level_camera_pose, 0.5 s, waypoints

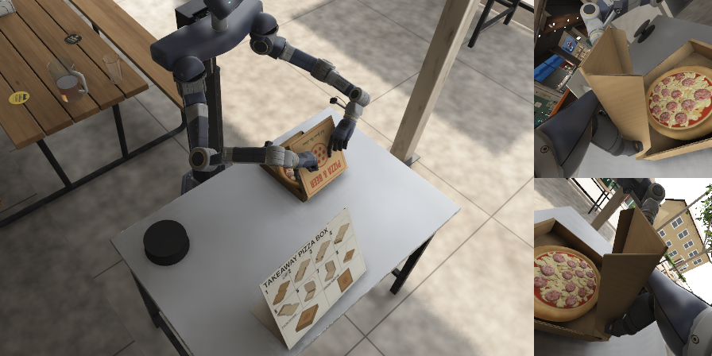R 215 1402 1141, 29 96 0, 79 -24 56, 51, tips 19 -2 124, 19 86 127, 6 44 74, -10 40 66, -21 39 60. L 337 1404 1255, -1 96 -28, 61 22 76, 48, tips 24 -2 125, 19 -87 126, 6 -43 75, -10 -40 66, -21 -39 60. Base. Camera 2389, 3 79 62, 100 -4 0
R554851535529596500579476556051t500500500i500500500m500500500r500500500l500500500 L584851564499596472561522576048t500500500i500500500m500500500r500500500l500500500 B500500500

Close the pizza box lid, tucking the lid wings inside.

R560850529529596498579477556037t494515500i497505499l500501500 L590851556500596472562522575032t489482499i498498500r500499499
